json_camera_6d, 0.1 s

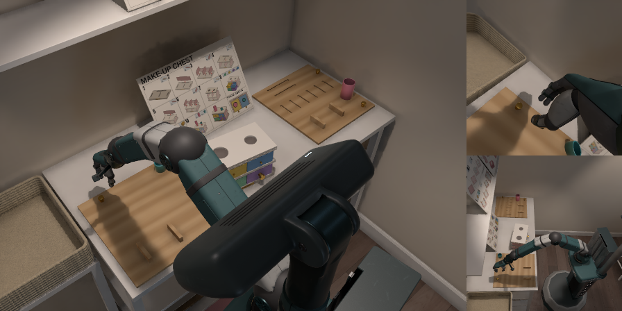R -394 72 1414, -5 70 71, -64 -57 51, 32, tips 15 23 125, 24 70 125, 7 70 125. Base. Camera 1980, 0 -69 -73
{"arm": {"position": [-0.394, 0.072, 1.414], "rotation": [-0.765, 0.429, -0.479, -0.641, -0.569, 0.514], "gripper": 0.032, "thumb": [0.015, 0.023, 0.125], "index": [0.024, 0.070, 0.125], "middle": [0.007, 0.070, 0.125]}, "base": [0.000, 0.000, 0.000]}

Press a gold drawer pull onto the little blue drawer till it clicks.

{"arm": {"position": [-0.423, 0.094, 1.436], "rotation": [-0.714, 0.498, -0.492, -0.700, -0.524, 0.486], "gripper": 0.032, "thumb": [0.015, 0.023, 0.124], "index": [0.024, 0.070, 0.125], "middle": [0.007, 0.070, 0.125]}, "base": [0.000, 0.000, 0.000]}
